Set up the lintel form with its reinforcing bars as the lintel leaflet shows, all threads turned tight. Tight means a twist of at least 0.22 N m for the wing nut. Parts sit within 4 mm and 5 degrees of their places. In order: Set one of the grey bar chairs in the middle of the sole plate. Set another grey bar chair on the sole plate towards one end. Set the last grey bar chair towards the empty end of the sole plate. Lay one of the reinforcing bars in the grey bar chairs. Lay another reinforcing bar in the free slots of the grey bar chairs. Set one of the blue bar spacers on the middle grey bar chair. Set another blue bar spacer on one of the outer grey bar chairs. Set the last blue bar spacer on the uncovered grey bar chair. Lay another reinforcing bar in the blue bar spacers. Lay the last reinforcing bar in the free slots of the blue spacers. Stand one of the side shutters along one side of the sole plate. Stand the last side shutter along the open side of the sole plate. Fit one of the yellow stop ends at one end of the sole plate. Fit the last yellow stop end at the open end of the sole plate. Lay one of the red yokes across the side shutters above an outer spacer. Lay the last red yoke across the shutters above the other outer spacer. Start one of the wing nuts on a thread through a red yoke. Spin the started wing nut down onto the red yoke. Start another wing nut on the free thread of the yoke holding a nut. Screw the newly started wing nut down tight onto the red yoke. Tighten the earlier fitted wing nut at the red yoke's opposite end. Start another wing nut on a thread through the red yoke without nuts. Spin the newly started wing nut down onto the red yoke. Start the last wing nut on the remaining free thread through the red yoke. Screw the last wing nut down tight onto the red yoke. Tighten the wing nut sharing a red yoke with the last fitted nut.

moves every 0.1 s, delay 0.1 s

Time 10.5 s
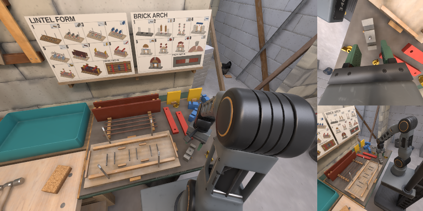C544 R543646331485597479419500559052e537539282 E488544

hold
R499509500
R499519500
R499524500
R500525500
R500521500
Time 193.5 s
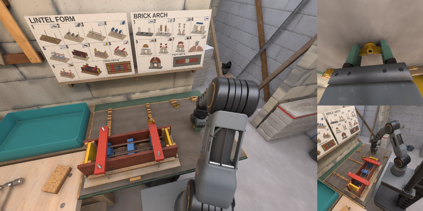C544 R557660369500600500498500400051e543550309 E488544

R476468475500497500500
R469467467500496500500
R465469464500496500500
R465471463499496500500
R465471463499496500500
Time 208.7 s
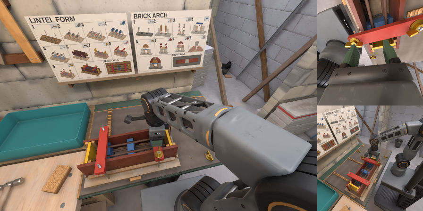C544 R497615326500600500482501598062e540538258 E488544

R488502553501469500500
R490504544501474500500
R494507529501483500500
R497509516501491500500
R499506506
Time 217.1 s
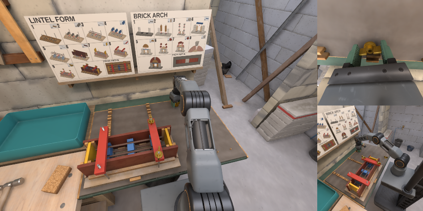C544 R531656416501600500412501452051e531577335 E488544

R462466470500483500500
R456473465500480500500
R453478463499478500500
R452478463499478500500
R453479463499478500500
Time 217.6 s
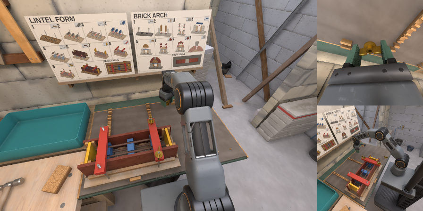C544 R511641401501600500432501427051e524561322 E488544

R452479462499478500500
R452479462499478500500
R452479462499478500500
R452479462499478501500
R452479462499478501500
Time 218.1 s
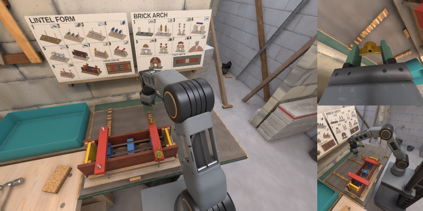C544 R483629378501600500471500404051e515550305 E488544

R452479462499478500500
R452480463500478500500
R452480463500478500500
R453479463499478500500
R454480464499478501500
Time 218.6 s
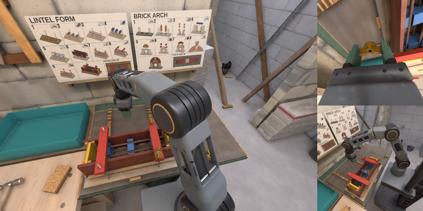C544 R457618358501600500512500401051e509547295 E488544

R454481465499479501500
R460485469500482500500
R469491475500486500500
R481500485499491501500
R491507493499496501500
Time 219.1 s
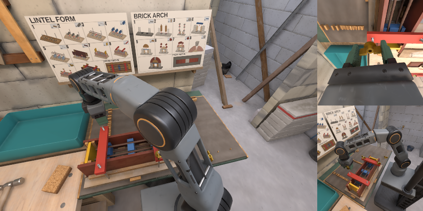C544 R436610342501600500544499410051e502549291 E488544

R497507498500499500500
R500502500
hold
hold
hold
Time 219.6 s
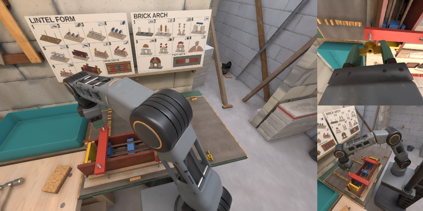C544 R434612341501600500546499411051e501549291 E488544

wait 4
R501505500
R502510500
R501514500
R500515500
R500512500
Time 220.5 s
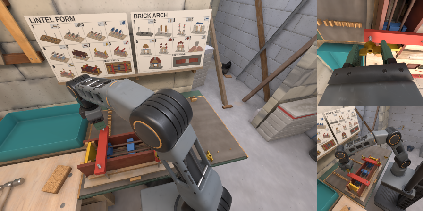C544 R435617341501600500546499411051e501549291 E488544

R500509500
R501506500
R500504500500504501500
R500503500500524501500
R501502500500546500500
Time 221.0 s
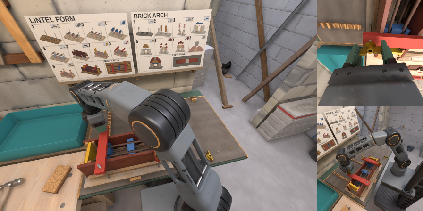C544 R435621341501600500544499410051e500550292 E488544

R501501500500556500500
R501501500500559500500
R501501500500559500500
R501501500500559500500
R501501500499559500500
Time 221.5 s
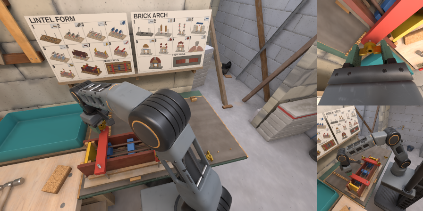C544 R435621341500600500439500421051e500550292 E488544

R501501500499559500500
R501501500500559500500
R501501500499559500500
R501501500499559500500
R501501500500559500500
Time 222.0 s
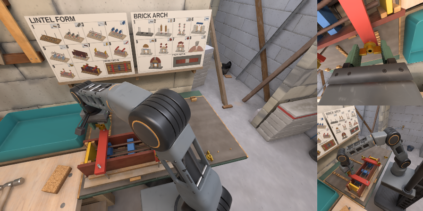C544 R435621341500600500402501520051e500550292 E488544

R501501500500559500500
R501501500500555500500
R501501500500533500500
R501501500500511500500
hold
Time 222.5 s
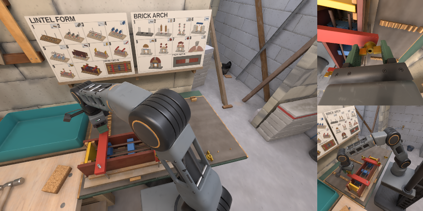C544 R435622341500600500450500587051e500550292 E488544

hold
R501501500500500500510
hold
hold
hold
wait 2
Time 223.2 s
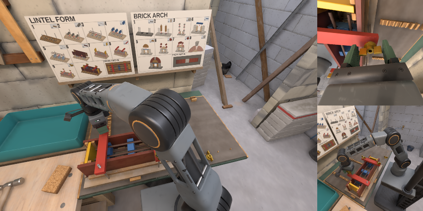C544 R435622341501600500451500587061e500550292 E488544

R500499501
R506496504
R513493508
R520492508
R525494505
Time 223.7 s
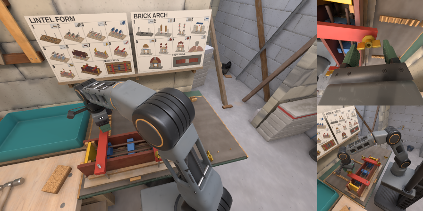C544 R440620343500600500451500587061e504548291 E488544

R524496492
R520498478
R508499469
R494499467
R477500470
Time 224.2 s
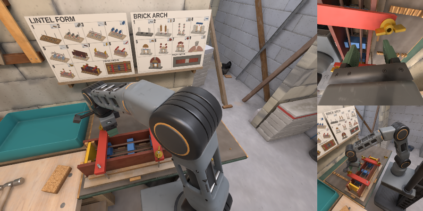C544 R447618332500600500451500587061e511543283 E488544

R464501476
R460502490
R466502505
R484501521
R502501530
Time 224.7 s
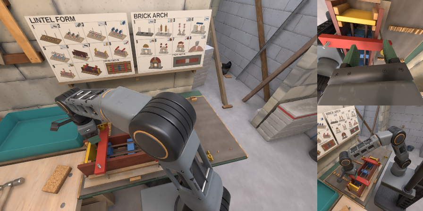C544 R431619328501600500451500587061e502547285 E488544

R523501532
R537500526
R541500511
R534500494
R516501479
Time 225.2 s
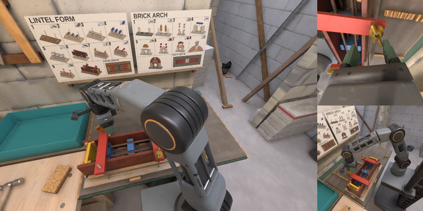C544 R447619338500600500451500587061e509544287 E488544

R498501470
R478501469
R464501475
R460501489
R466501505
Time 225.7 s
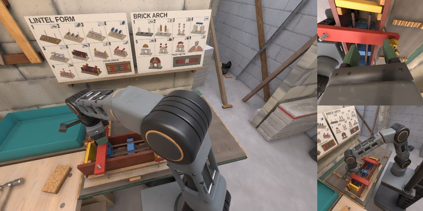C544 R437620326501600500451500587061e507544283 E488544

R483501521
R503501530
R523501532
R536501526
R540501511
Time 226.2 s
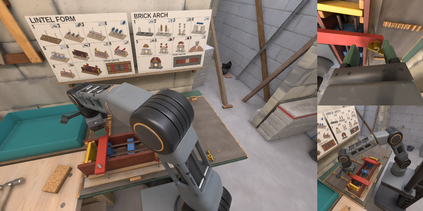C544 R437621338501600500451501587061e502548289 E488544

R535500494
R517500479
R498501470
R477501469
R464501475
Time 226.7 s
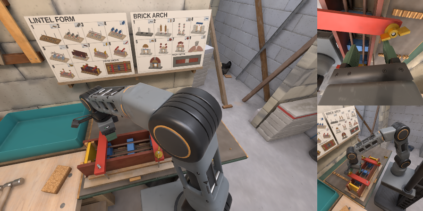C544 R444621329500600500451500587061e509543283 E488544

R460501490
R467501506
R484501521
R502501530
R522501531
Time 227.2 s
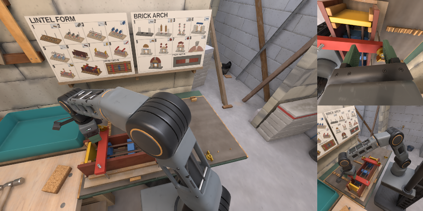C544 R432621334501600500451501587061e500549289 E488544

R536501525
R541500511
R534500495
R516501479
R498501470
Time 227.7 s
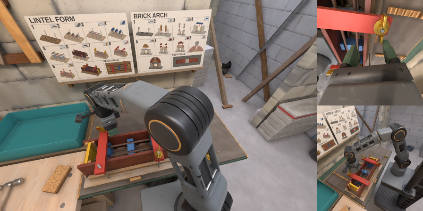C544 R448622336500600500451500587061e510544286 E488544

R478500469
R464501475
R460501489
R465501505
R477501522
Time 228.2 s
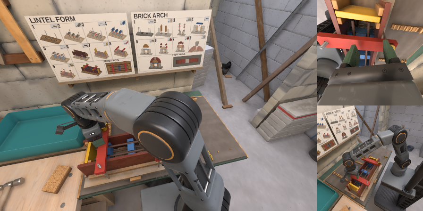C544 R434622327501600500451500587061e504546285 E488544

R488501531
R503498530
R514495523
R516490514
R512489507
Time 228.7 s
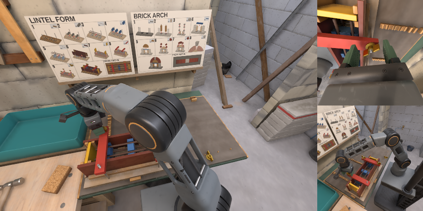C544 R433620340500600500451500587061e499550292 E488544

R506492502
R503497500
hold
hold
R508494499
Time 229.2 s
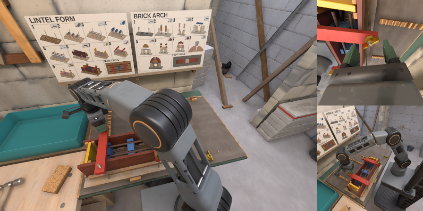C544 R435618341500600500451500587061e501549291 E488544

R518488498
R536490496500499500500
R551497494
R560502492500497500500
R562504492500493499500
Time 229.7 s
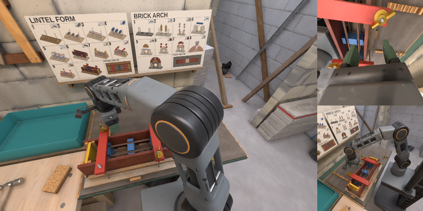C544 R453615338500600500450500587061e512543286 E488544

R563506492500489499500
R564506492500486499513
R564506492501482498500
R563507492502478498500
R564508493502472498500
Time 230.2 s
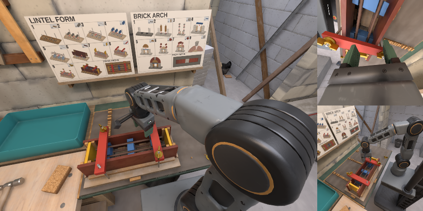C544 R487618334501600501429500571061e531538271 E488544

R564507493502468498500
R563507493502466497500
R562508493503464498500
R559509493503462498500
R557509494503462498500
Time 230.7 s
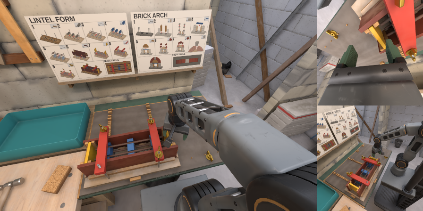C544 R521623329500600506401499516074e538539252 E488544

R552509495502462499500
R548509495502462499500
R544509495503461500500
R540509495503460500500
R537509496502459501500
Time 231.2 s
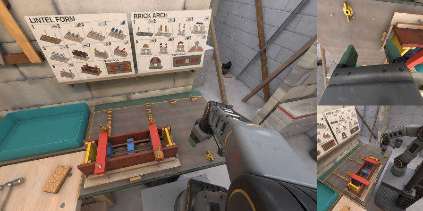C544 R549628326492599509420499440074e528540250 E488544

R534510496502456501500
R530512496502453502500
R523513496501452502500
R516515497501454502500
R510522498500462502500
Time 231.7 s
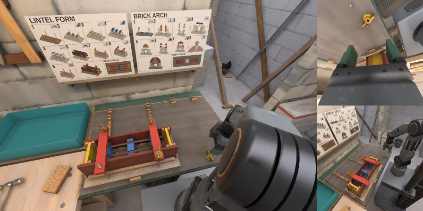C544 R563635323482598501493500400074e533538265 E488544

R505528499500471502500
R502525499500482501500
R500518499500493500500
R500510500
R500504501500500500500
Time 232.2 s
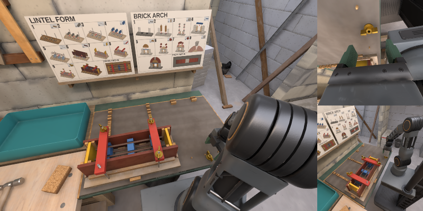C544 R564646323480598495522500403074e539538275 E488544

R500500500
hold
hold
hold
R500510500
R499521499500501501500
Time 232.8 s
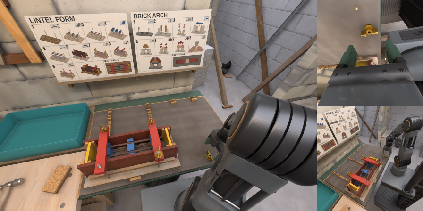C544 R564647323480598495522500403074e541538276 E488544

R499527499
R500528500
R500525500
R500519500
R500509500
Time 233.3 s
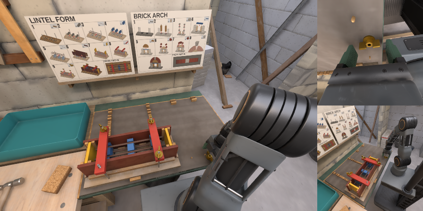C544 R564661322479598495521500402074e548541287 E488544

R500502500
R500500500
R500500500500500500460
R500500500500500500460
R500500500500500500460
hold
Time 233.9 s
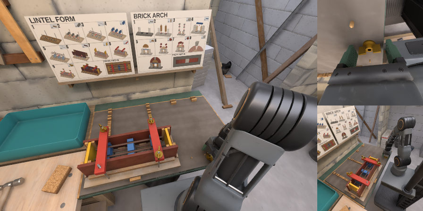C544 R564662322479598495521500402069e548542288 E488544

R500500500500500500460
R500500500500500500460
R500500500500500500490
R500500500500500500490
R500500500500500500490
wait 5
R500488500
R498475500
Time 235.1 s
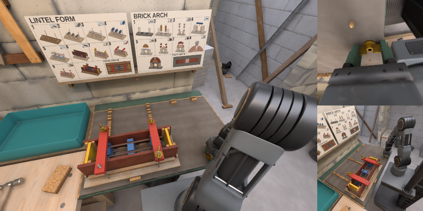C544 R564662322479598495521500402051e547541286 E488544

R493461499500499500500
R488452497500498500500
R480451496500497500500
R472455494500497501500
R463459492500496501500
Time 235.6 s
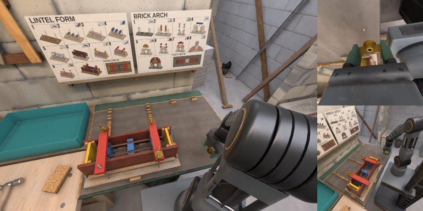C544 R559641321480598495524500403051e535537269 E488544

R455463490499494501500
R448468489499493501500
R445473489500493501500
R443478487500493501500
R441482487499493501500
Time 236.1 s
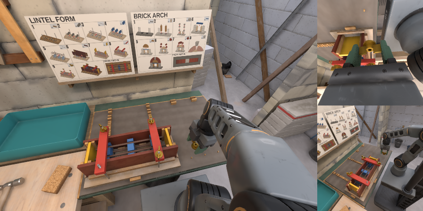C544 R531621316482598493535500406051e533543239 E488544

R439486487499493501500
R438489487500492501500
R438491487500492502500
R438492487499492502500
R438492487499493501500
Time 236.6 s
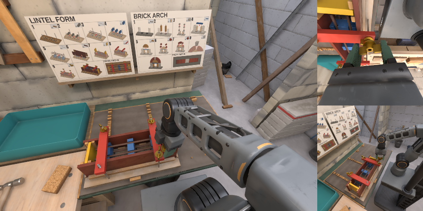C544 R502615310483598491547500412051e547543241 E488544

R437492486499493501500
R438492486500492501500
R438492486500492501500
R438493487499493501500
R440494487499493501500
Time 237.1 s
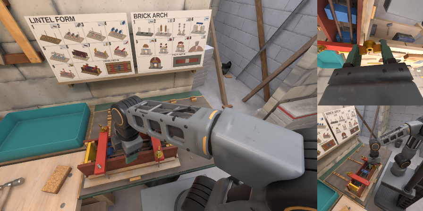C544 R469610302484598488559500419051e543538261 E488544

R447496488500494501500
R457500490500495501500
R474506494
R488510498499498500500
R496507499
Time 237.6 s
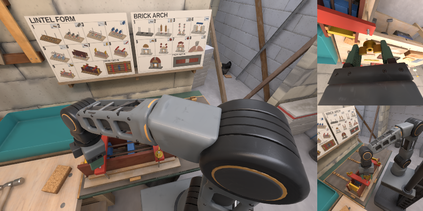C544 R444610297485598486567499426051e526538271 E488544

hold
hold
hold
hold
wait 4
R500505500501501500500
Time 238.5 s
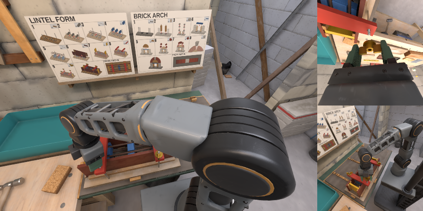C544 R443611297486598485567499426051e525538271 E488544

R500511500
R500515500
R500515501
R501513501
R500509500
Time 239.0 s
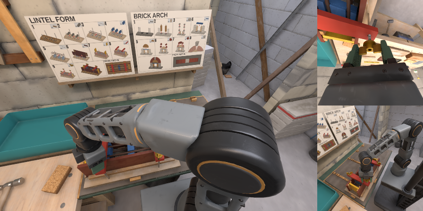C544 R443618297486598486567499426051e523538272 E488544

R500506500
R500504500500501500500
R500502501501507500500
R500501501500515500500
R500501501500523500500
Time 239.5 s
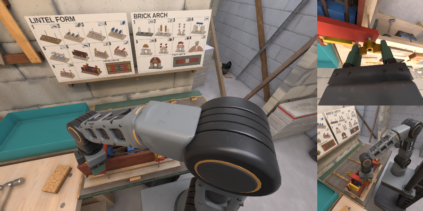C544 R443620297484598488558500419051e523538272 E488544

R500502502500530500500
R500502502500535500500
R500502502500538500500
R500502502500539500500
R500502502500540500500
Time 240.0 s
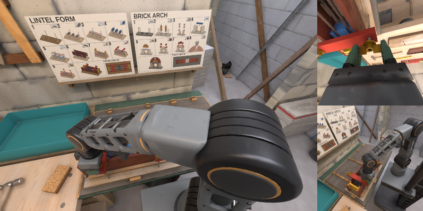C544 R443621298480598501496500400051e526538270 E488544

R501502502500540500500
R501502502500539500500
R501502502500539500500
R502502502500539500500
R502502501500540501500
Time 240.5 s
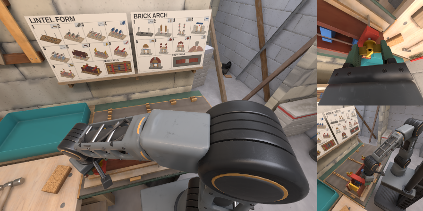C544 R443621299486598515430501429051e525538270 E488544

R502502501500540501500
R502502501500540500500
R502502501500539500500
R502502500500538501500
R502502500500537501500
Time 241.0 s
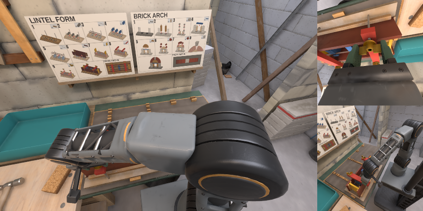C544 R444621299499598521400501495051e520539270 E488544

R502502500500535501500
R502502500500530501500
R501502500500524501500
R501502500500519501500
R501502500500511501500
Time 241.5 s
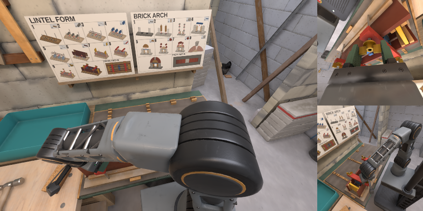C544 R445621299509598519409500542051e517540271 E488544

hold
hold
R500502500500500500510
hold
hold
hold
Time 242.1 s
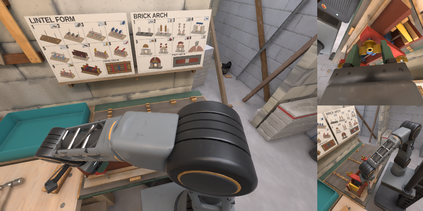C544 R445621299510598518412501548056e516540271 E488544

R500499500499500501500
R500500498490499506500
R499500498482499509500
R502497505487500507500
R506495513
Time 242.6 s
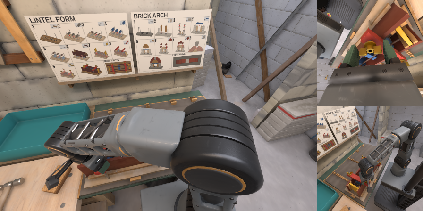C544 R445621298503600504412500547061e518539272 E488544

R512494517
R518494517
R525496507
R529498492
R524499478
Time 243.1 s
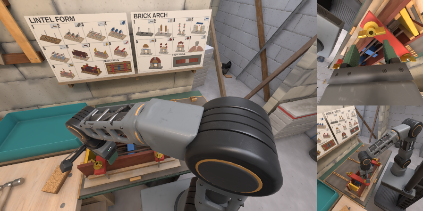C544 R454619304500600500412500547061e528538270 E488544

R513499470
R496500463
R483501461
R473502470
R469502486
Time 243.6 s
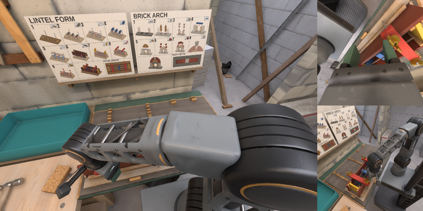C544 R454619287501600501412500547061e529538268 E488544

R474501508
R485501526
R502500538
R516500541
R528500531
